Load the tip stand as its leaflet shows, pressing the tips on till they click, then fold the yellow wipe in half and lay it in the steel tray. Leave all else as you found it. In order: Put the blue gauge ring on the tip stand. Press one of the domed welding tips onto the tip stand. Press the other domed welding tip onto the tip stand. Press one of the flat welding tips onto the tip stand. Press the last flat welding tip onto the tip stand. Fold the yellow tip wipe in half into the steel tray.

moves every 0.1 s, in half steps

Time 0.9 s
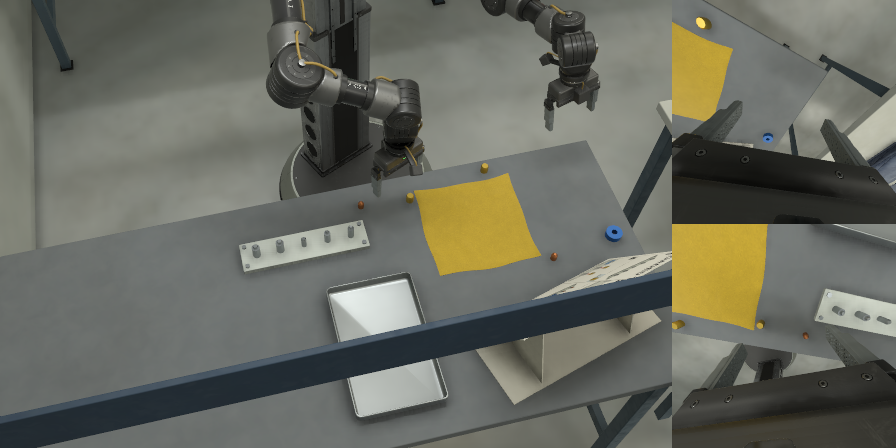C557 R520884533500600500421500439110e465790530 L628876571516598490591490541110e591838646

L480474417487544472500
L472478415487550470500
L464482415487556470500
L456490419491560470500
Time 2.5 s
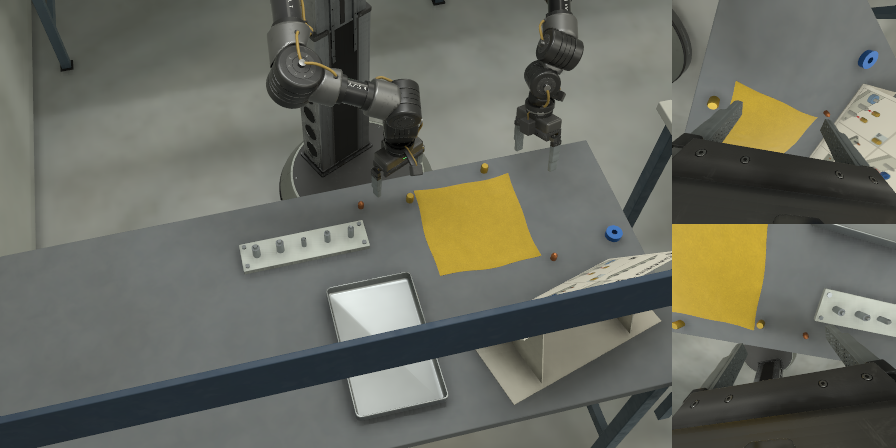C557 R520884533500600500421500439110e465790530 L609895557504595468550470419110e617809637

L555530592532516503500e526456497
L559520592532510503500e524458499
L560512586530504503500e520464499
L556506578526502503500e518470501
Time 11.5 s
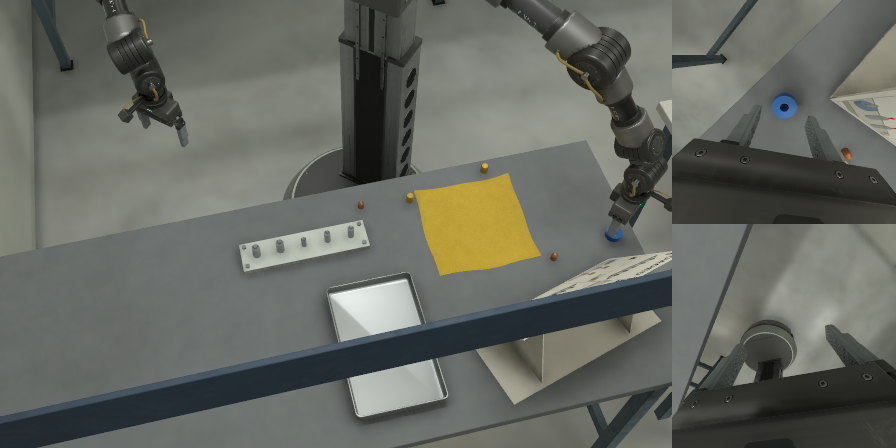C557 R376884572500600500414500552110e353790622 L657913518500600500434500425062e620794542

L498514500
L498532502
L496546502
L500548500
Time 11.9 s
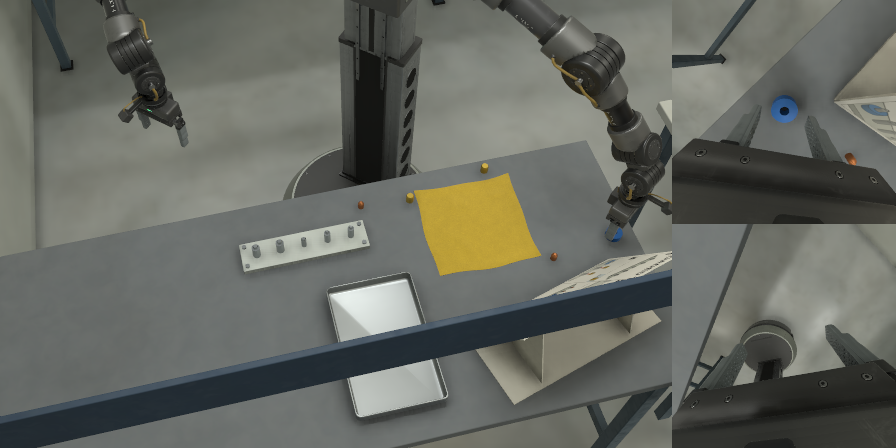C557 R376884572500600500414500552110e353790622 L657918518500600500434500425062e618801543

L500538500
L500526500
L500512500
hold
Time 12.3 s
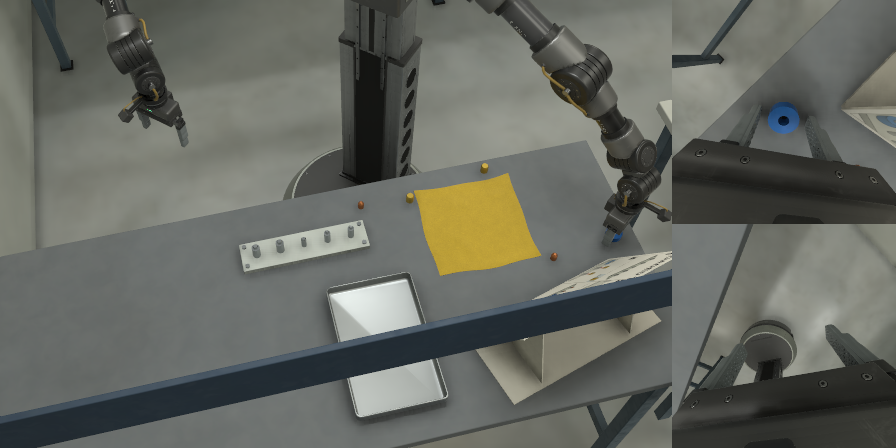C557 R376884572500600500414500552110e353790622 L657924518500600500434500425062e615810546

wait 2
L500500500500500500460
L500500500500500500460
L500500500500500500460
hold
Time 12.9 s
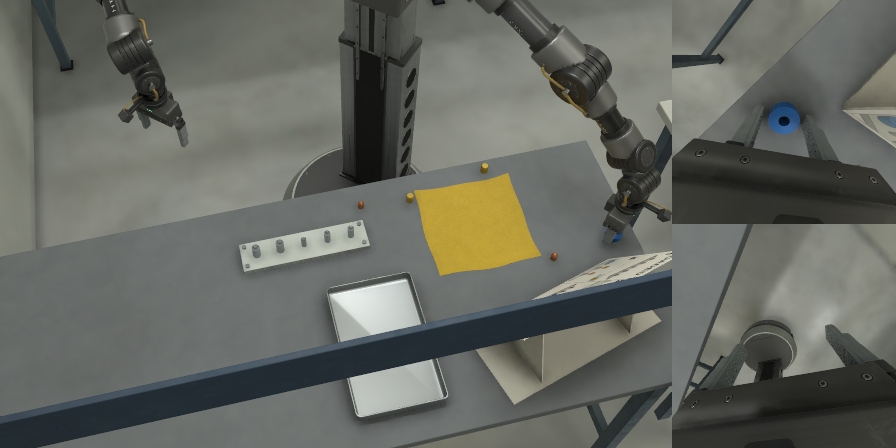C557 R376884572500600500414500552110e353790622 L657924518500600500434500425048e615810547

L500500500500500500460
L500500500500500500490
L500500500500500500490
L500500500500500500490
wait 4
L500474500
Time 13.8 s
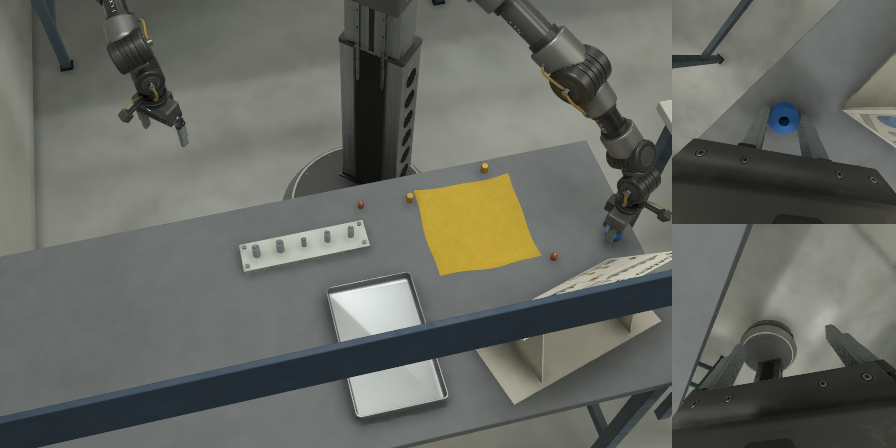C557 R376884572500600500414500552110e353790622 L657924518500600500434500425039e615810547

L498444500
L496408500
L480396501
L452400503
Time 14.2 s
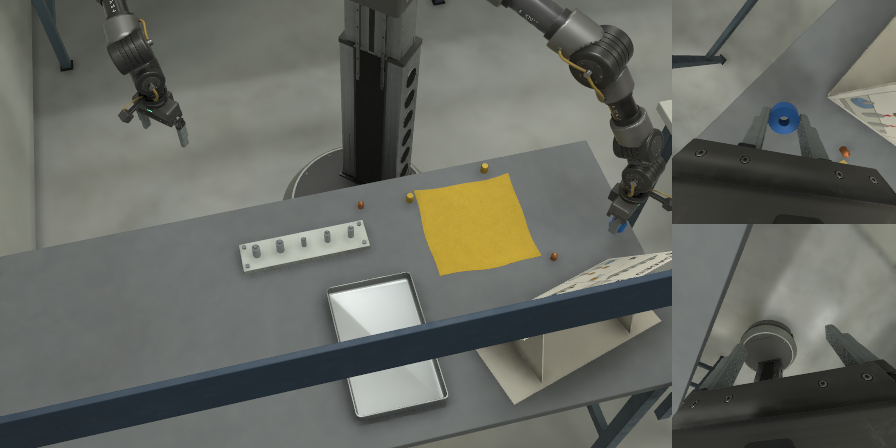C557 R376884572500600500414500552110e353790622 L656909517501600499434500425039e621788542

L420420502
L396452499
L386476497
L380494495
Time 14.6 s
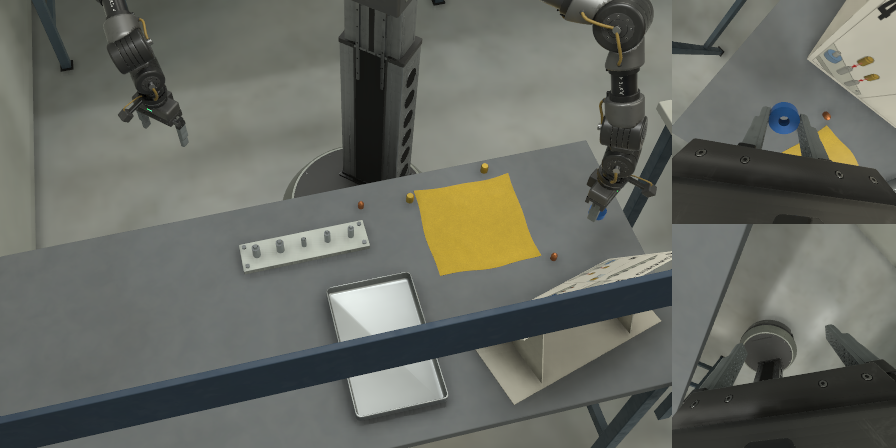C557 R376884573500600500414500552110e353790622 L637898518500600500434500425039e627773547

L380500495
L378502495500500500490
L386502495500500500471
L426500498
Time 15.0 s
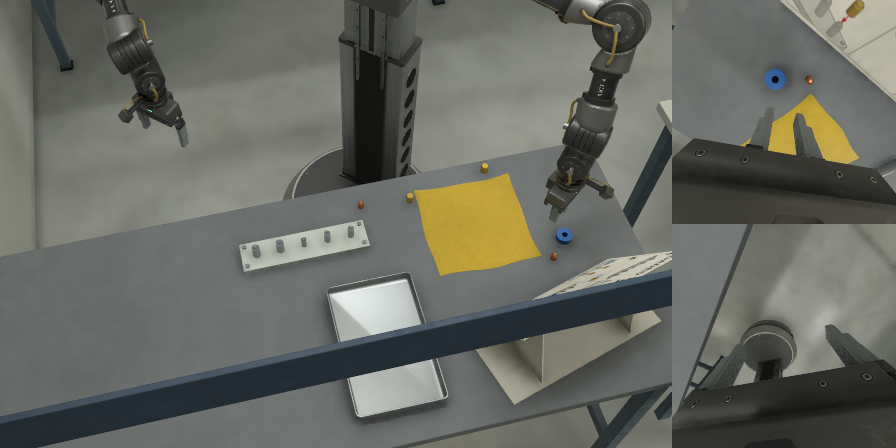C557 R376884572500600500414500552110e353790622 L614898517501600500434500425022e626773544

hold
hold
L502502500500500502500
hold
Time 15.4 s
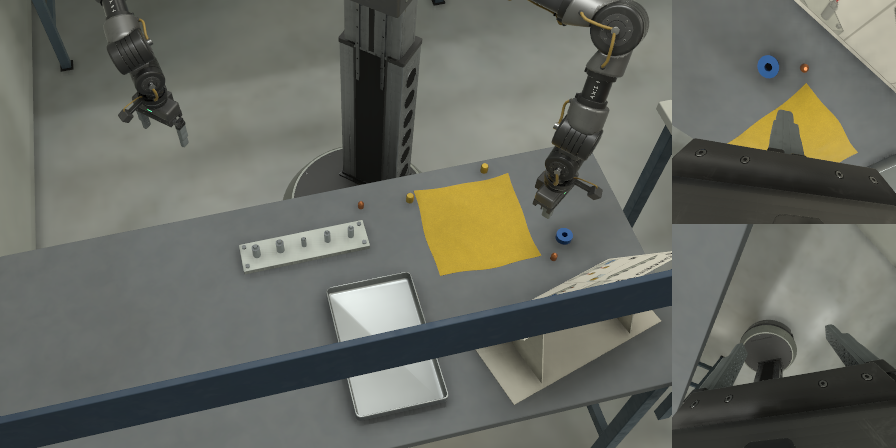C557 R376884572500600500414500552110e353790622 L610898517500600500434500425000e625774543

hold
L514510500500500500540 B500500500
L530526501500500500540
L548544501500500500540
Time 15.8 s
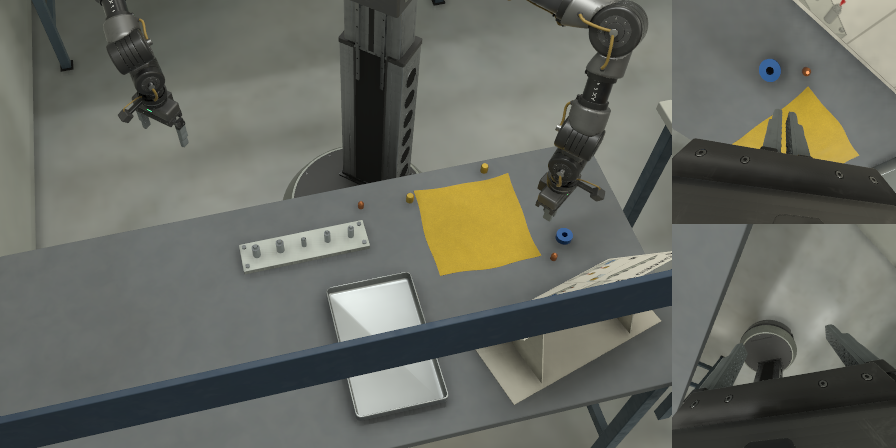C557 R376884572500600500414500552110e353790622 L613900517500600500434500425015e625775543

L556552500500500500540
L556548500500500500533
L544540499
L530526501
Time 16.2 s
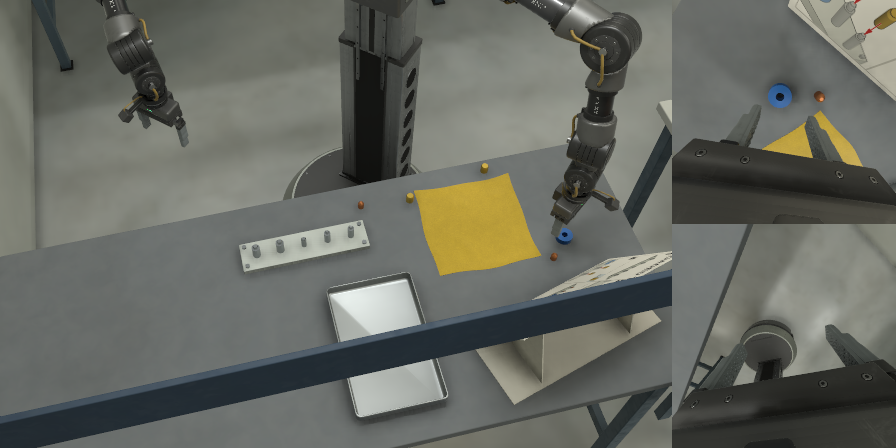C557 R376884572500600500414500552110e353790622 L623910516500600500434500425062e621781540

L518516501
L510506500
hold
hold
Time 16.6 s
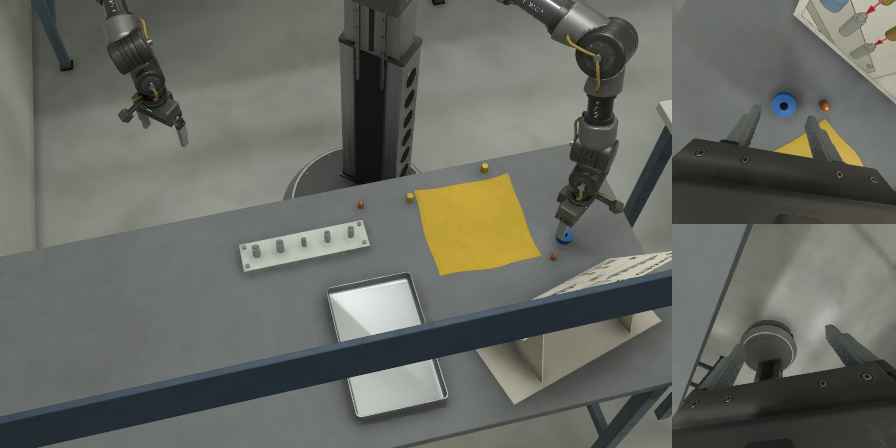C557 R376884572500600500414500552110e353790622 L626912517500600500434500425062e621783539

hold
hold
L500516500
L500532500
L498548502
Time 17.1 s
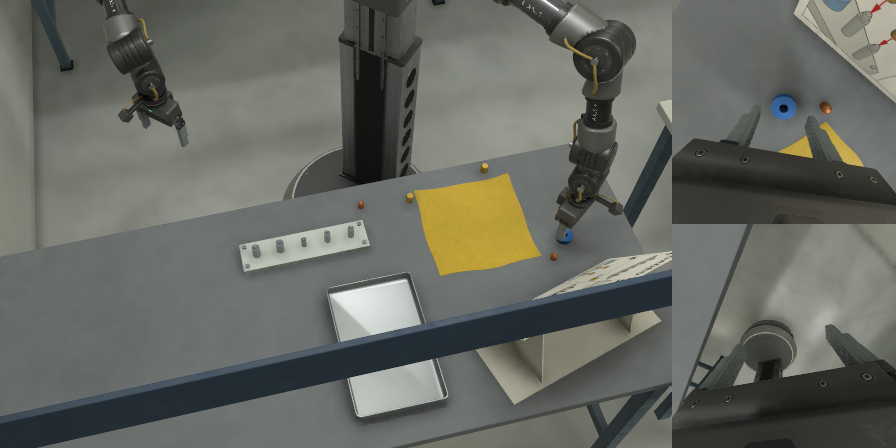C557 R376884572500600500414500552110e353790622 L626915517500600500434500425062e619786538

L500550500
L500542500
L500526500
hold
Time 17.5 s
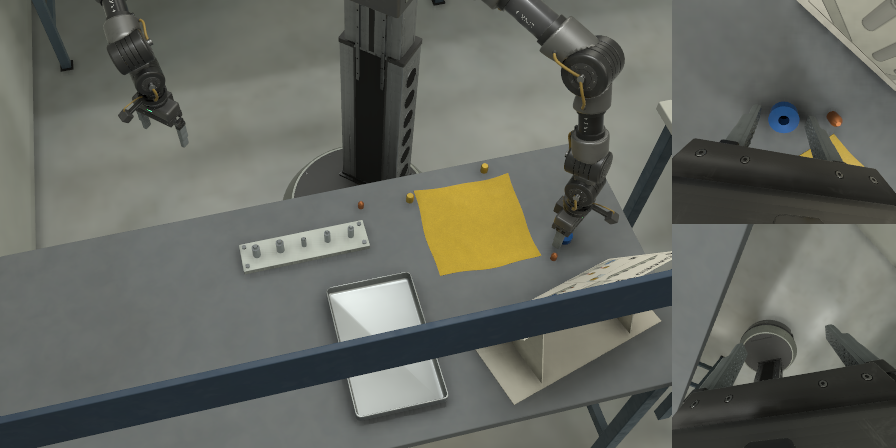C557 R376884572500600500414500552110e353790622 L626923516500600500434500425062e615794537

L500502502
hold
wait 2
L500500500500500500460
L500500500500500500460
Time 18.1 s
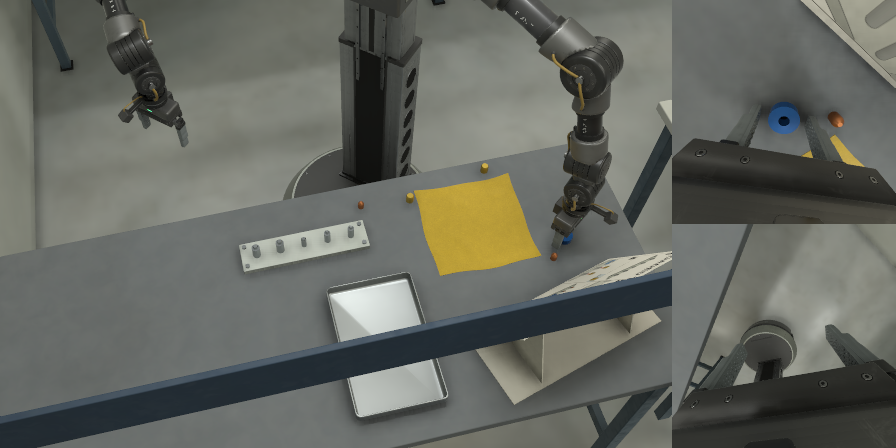C557 R376884572500600500414500552110e353790622 L626924517500600500434500425062e615794537

L500500500500500500460
hold
L500500500500500500460
L500500500500500500490
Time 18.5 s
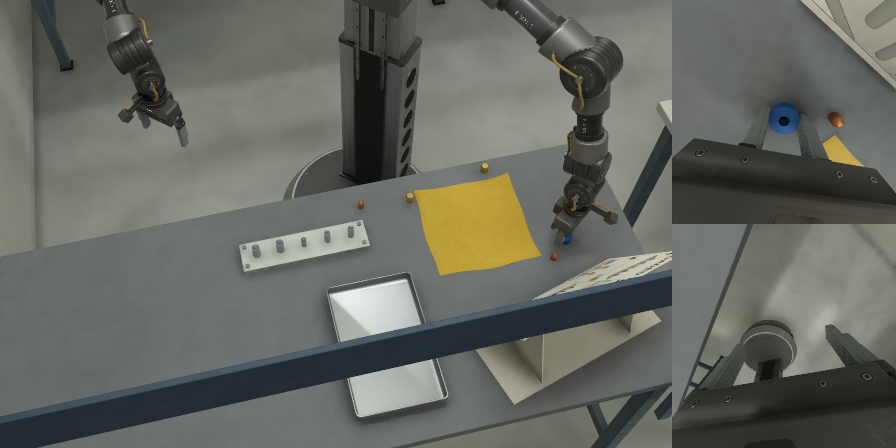C557 R376884572500600500414500552110e353790622 L626924517500600500434500425038e615794537

L500500500500500500490
L500500500500500500490
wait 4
L500472500
L498442500
L494408500
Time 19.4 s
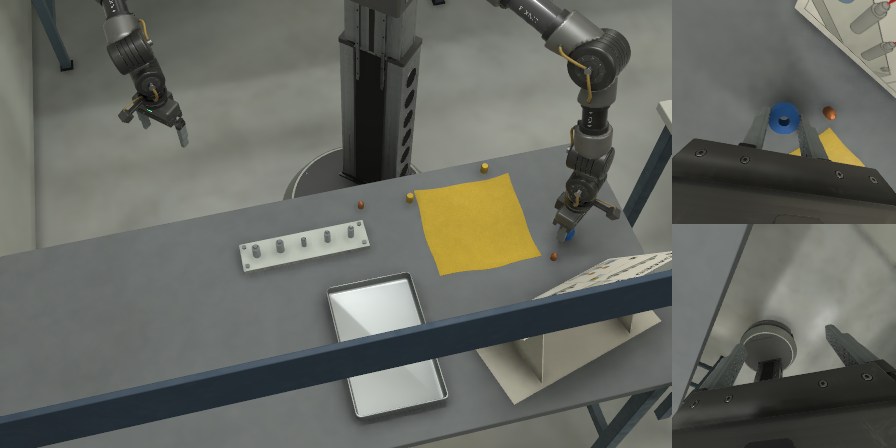C557 R376884572500600500414500552110e353790622 L626919516500600500434500425038e618789538

L478394501
L450400501
L420422498
L392454495
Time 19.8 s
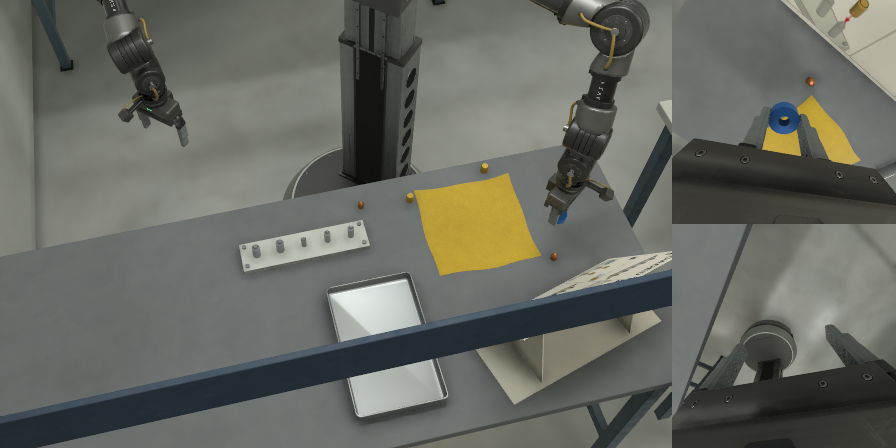C557 R376884573500600500414500552110e353790622 L614899516500600499434499425038e625774544

L380482495
L372498494
L376502495
L374502496e455534451
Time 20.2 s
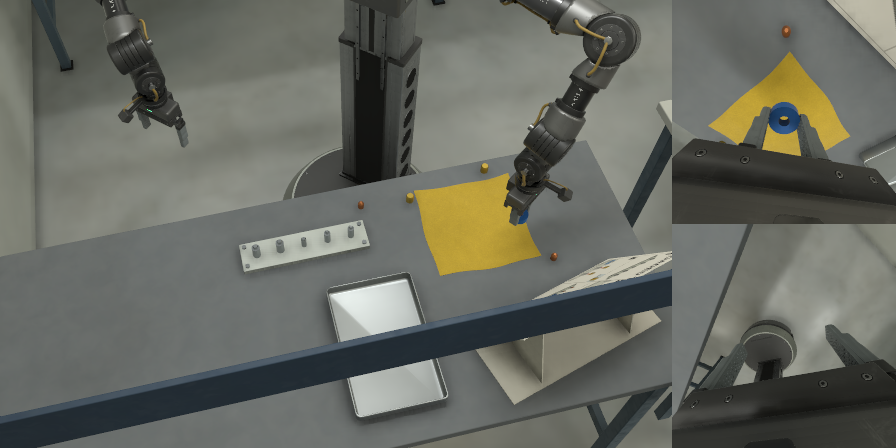C557 R376884572500600500414500552110e353790622 L593898516500600500434500425038e621777539

L374502496e448532445
L376500497
L376502497
L376502495
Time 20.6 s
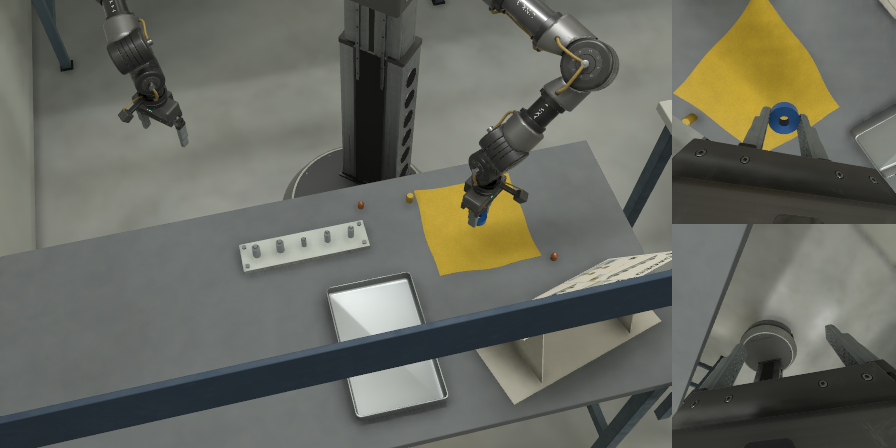C557 R376884572500600500414500552110e353790622 L569898515500600500434500425038e610784528

L376502497
L378502497
L376502497
L378502497
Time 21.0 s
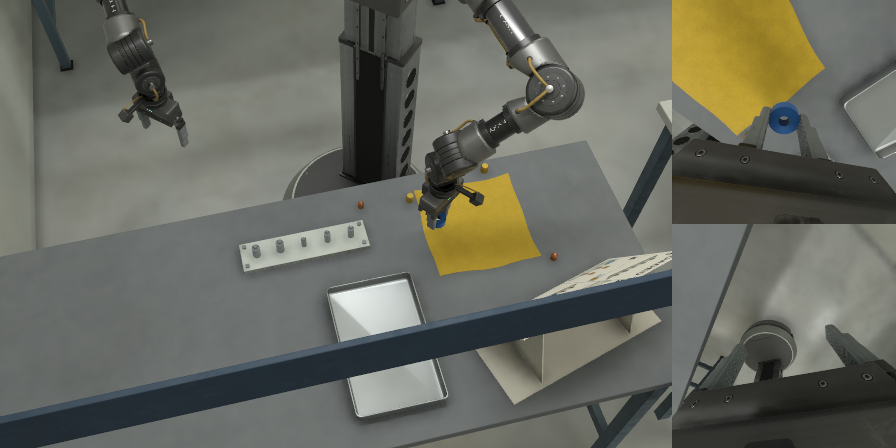C557 R376884572500600500414500552110e353790622 L541899514500600500434500425038e594792518

L376502497e391528455
L376502497e387524461
L376500495e383522467
L378500497e385522477
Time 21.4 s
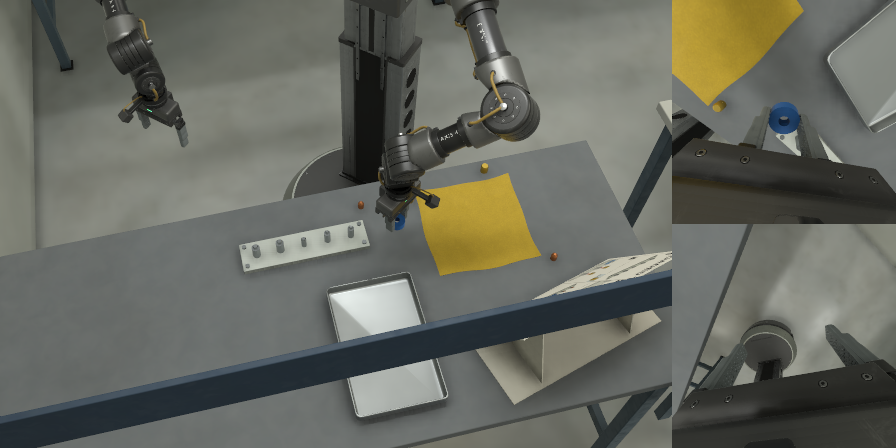C557 R376884572500600500414500552110e353790622 L517899513500600500434500425038e572797510

L378500497e382518483
L378500497
L378502497
L376502497
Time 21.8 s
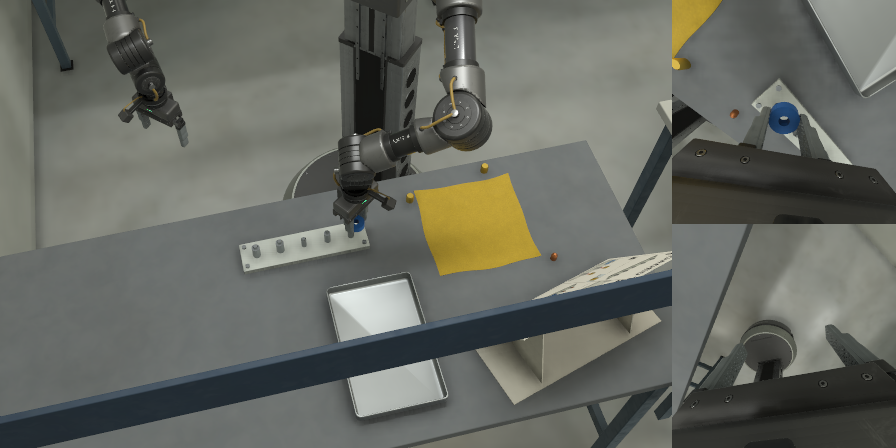C557 R376884572500600500414500552110e353790622 L492900513500600500434500425038e548801508

L378502497
L378500497
L386502497
L408514497
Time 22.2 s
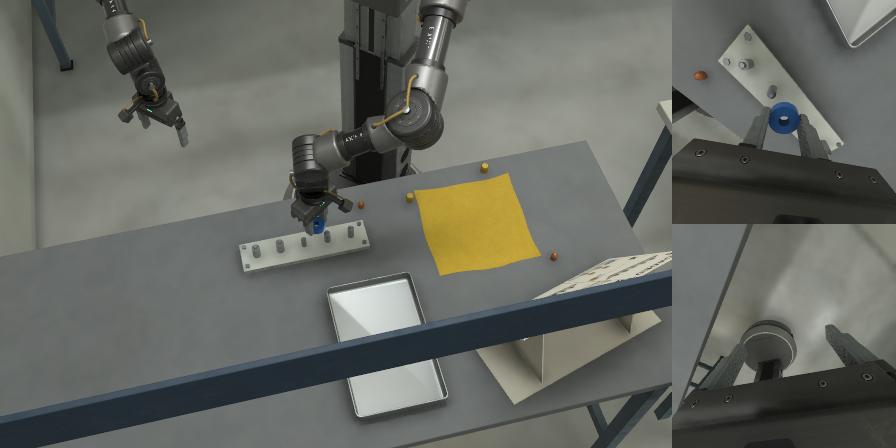C557 R376884572500600500414500552110e353790622 L469900512500600500434500425038e525803511

L436526498
L468532499
L490528500
L502518500
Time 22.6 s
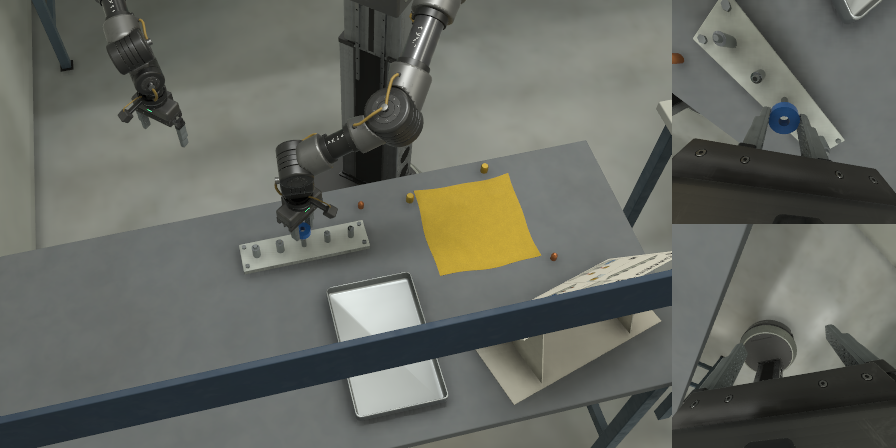C557 R376884572500600500414500552110e353790622 L463906512500600500434500425038e515806516

hold
hold
hold
L500508500
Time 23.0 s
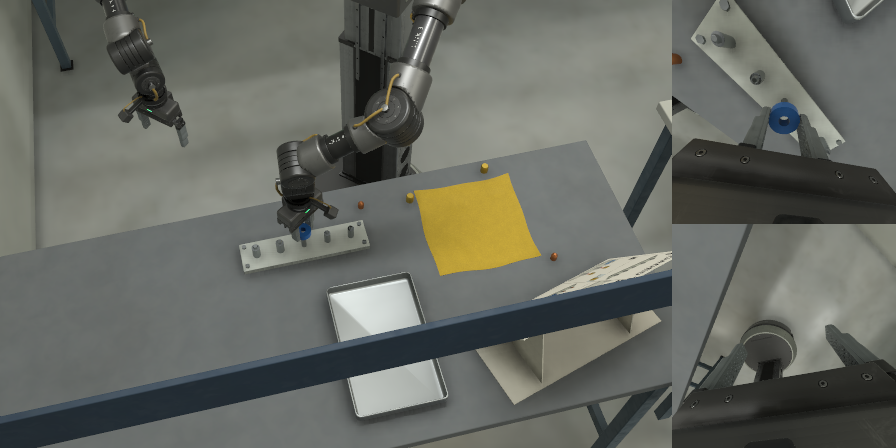C557 R376884572500600500414500552110e353790622 L463906512500600500434500425038e515806516

L500516500
L500526500
L500530500
L500534500
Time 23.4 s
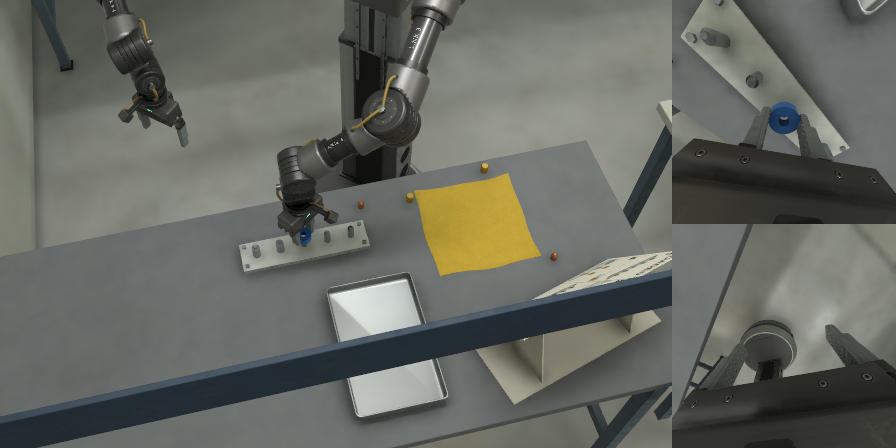C557 R376884572500600500414500552110e353790622 L463912512500600500434500425038e514809518

L500532500
L502532500
L500530500
L500524500
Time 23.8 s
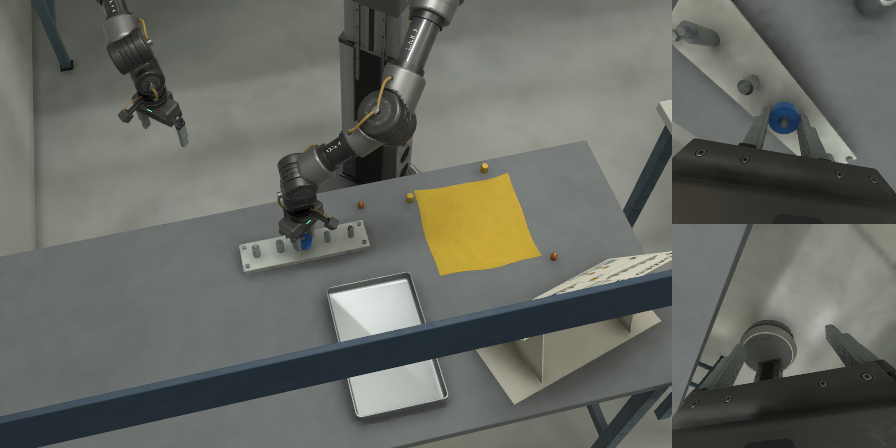C557 R376884572500600500414500552110e353790622 L463918512500600500434500425038e512813521

L500516500
L500508500
L500502500
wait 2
L500500500500500500514
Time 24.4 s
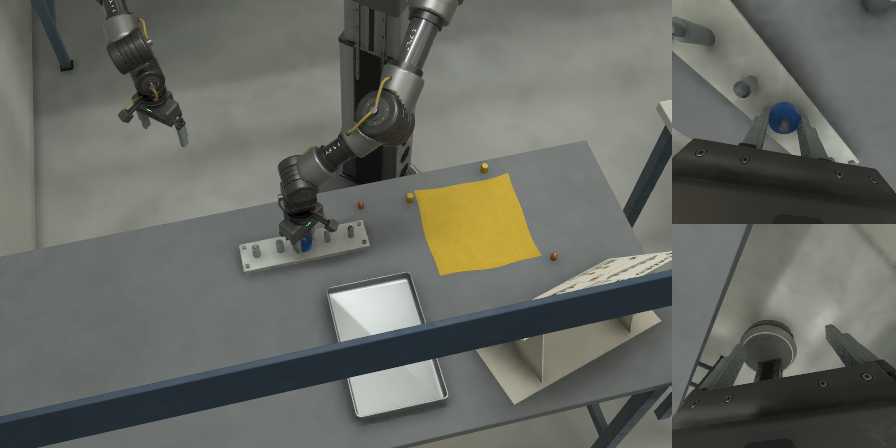C557 R376884572500600500414500552110e353790622 L463920512500600500434500425038e511814522

hold
hold
hold
hold
hold
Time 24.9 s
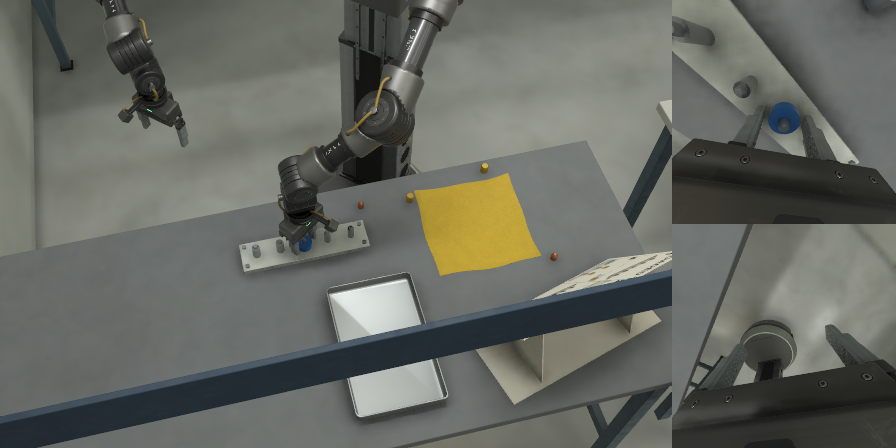C557 R376884572500600500414500552110e353790622 L463920512500600500434500425052e511814522

L500478500
L502454502500500500482e515468474
L508424504
L520412515
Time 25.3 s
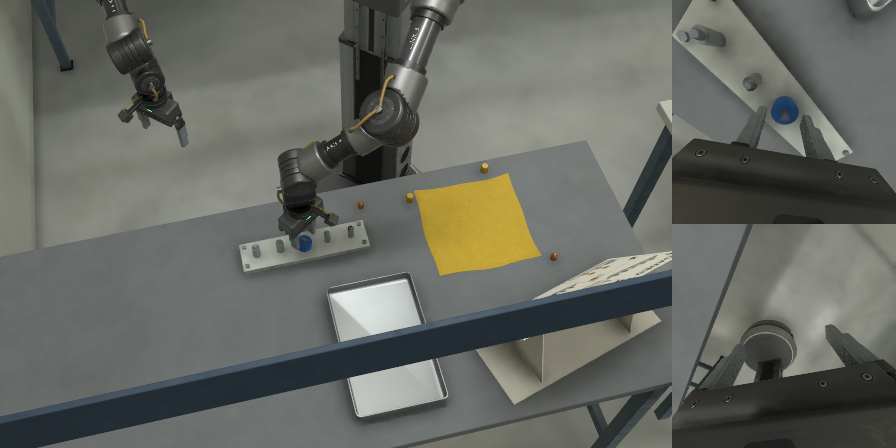C557 R376884572500600500414500552110e353790622 L463912512500600500434500425041e514809518

L541424535
L564452556
L580482570
L586500572
